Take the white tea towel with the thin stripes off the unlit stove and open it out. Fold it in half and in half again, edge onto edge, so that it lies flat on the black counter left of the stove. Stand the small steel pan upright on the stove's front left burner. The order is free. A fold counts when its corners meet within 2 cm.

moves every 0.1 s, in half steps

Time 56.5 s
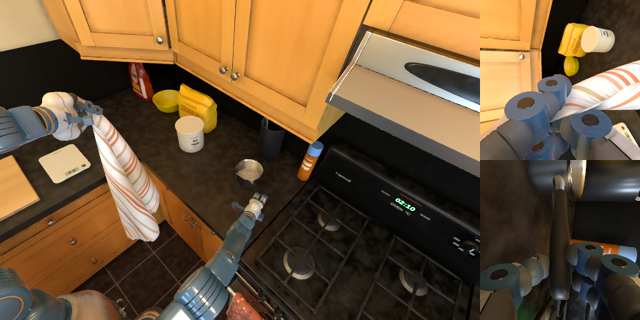C548 R532718381544534583521406527015t500480616i515515617m484521617e485656278 L404598369519542588508589455000t500497612i524501614m476503613e334589274

R442498470498514501500
R441498472498514501500
R439498473500514500500
R437498474500512500500
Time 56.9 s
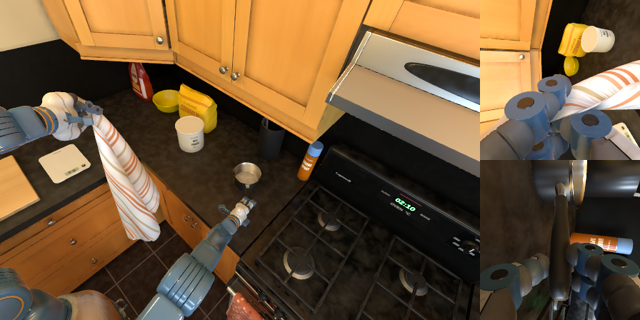C548 R519718375553534578523406525014t500480616i515515618m484520617e476644281 L404598369519542588508589455000t500497612i524501614m476503613e334589274

R438498471500512500500
R440498470500512500500
R439500473500512500500i498494496m502495498
R440498475500512500500
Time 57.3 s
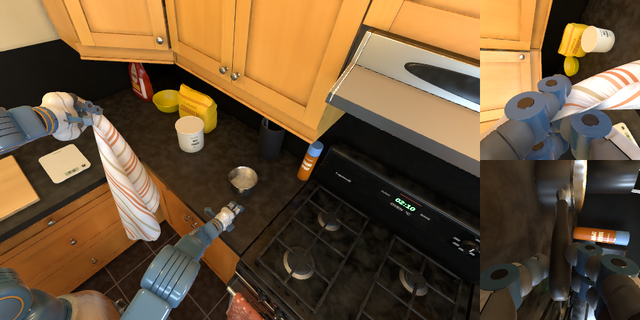C548 R505718369560534573525406523014t500480616i515514617m484520617e469637283 L404598369519542588508589455000t500497612i524501614m476503613e334589274

R448498478500512500500
R461498483500508500500
R479500492
hold
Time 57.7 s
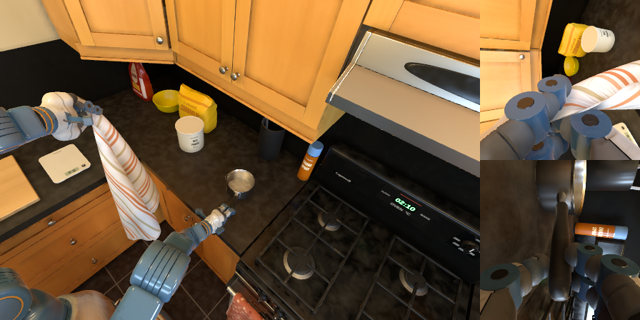C548 R498718366563534570526406521014t500480616i515513616m484520617e464635285 L404598369519542588508589455000t500497612i524501614m476503613e334589274

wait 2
Ri497496498m503495498
hold
Rt500505498i499498499m502497499
Rt500501500i500499500m500499500
Rt500499500i500501500m500501500
Rt500498500i500502500m500502500
Rt500498499i500502499m500502499
Rt500497500i500503500m500503500
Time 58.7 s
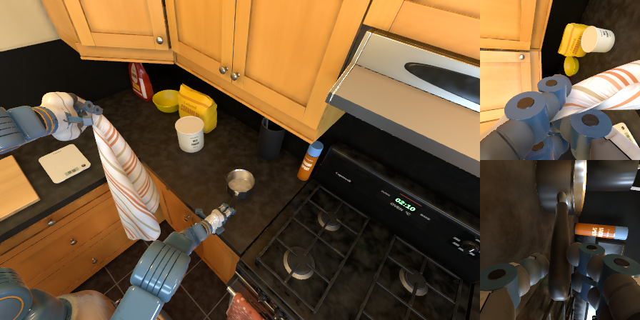C548 R499718366563534570526406522018t500478616i516515616m484522617e464635285 L404598369519542588508589455000t500497612i524501614m476503613e334589274

Rt500492499i500511500m500508500
Rt500488500i500516501m501513501
Rt500485499i500520501m501517500
Rm501512500
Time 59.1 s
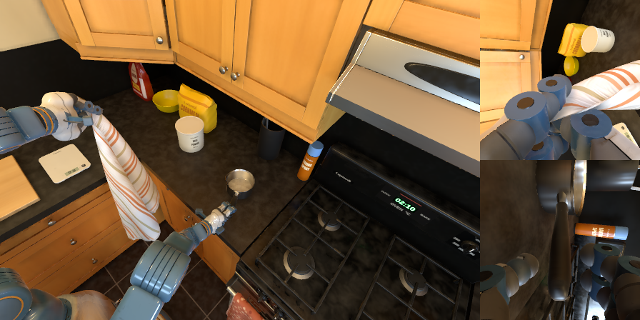C548 R499718366563534570526406522045t500465616i516531617m485534618e464635285 L404598369519542588508589455000t500497612i524501614m476503613e334589274

Rt500493500m500506500
hold
hold
hold
R499498498502502504500
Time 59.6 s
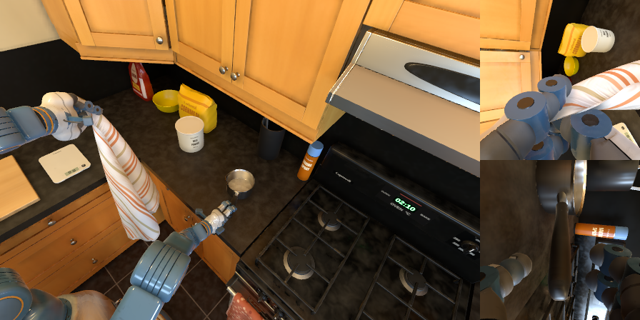C548 R499718366563534570526406522054t500461616i516537617m485538617e464635285 L404598369519542588508589455000t500497612i524501614m476503613e334589274

R498498496505504511500
R499496494508506518500
R501494493512506525500
R498494492514506531500
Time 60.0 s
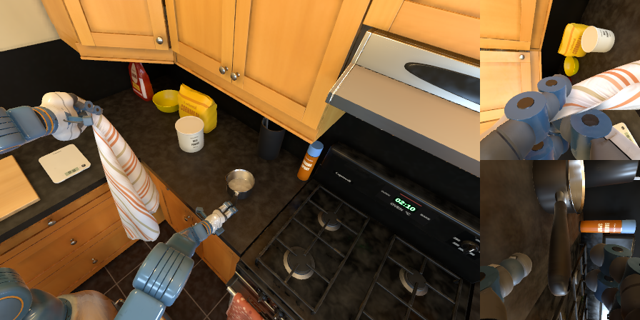C548 R498717365562537569537408516054t500461616i516538617m485538617e467633283 L404598369519542588508589455000t500497612i524501614m476503613e334589274

R498494492515508533500
R498494492516508535500
R498494492516508535500
R499494494515508533500
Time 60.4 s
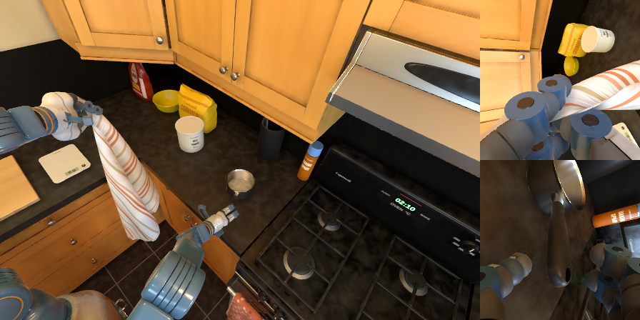C548 R498716363555545571562422501054t500461616i516538617m485538617e473631277 L404598369519542588508589455000t500497612i524501614m476503613e334589274

R500496496515508533500
R501496497517508532500
R502496499517508532500
R502496504513508534500
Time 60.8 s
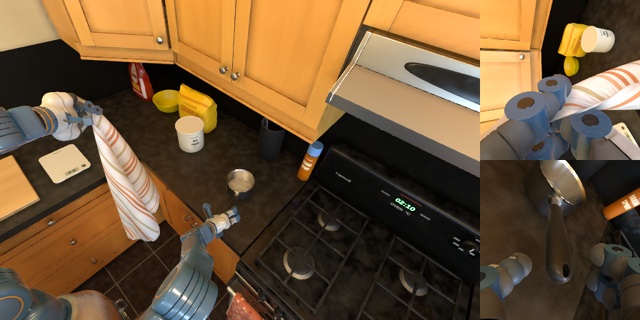C548 R498715363548549573579440488054t500461616i516538617m485538617e479631272 L404598369519542588508589455000t500497612i524501614m476503613e334589274

R502496510509508533500
R507496519504508533500
R511500533501508535500
R513502542497508537500
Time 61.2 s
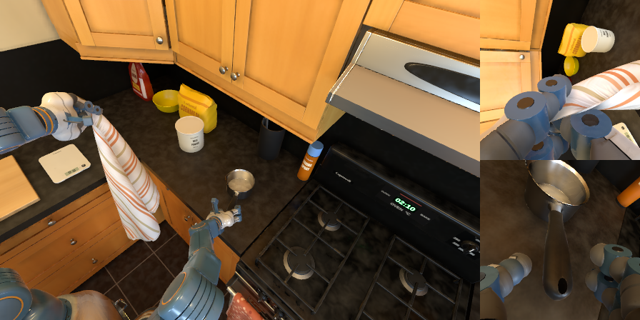C548 R500715367538557572591464480054t500461616i516538617m485538617e482632270 L404598369519542588508589455000t500497612i524501614m476503613e334589274

R514502549495508537500
R511504543495506533500
R508504532498504525500
R506506523500504520500
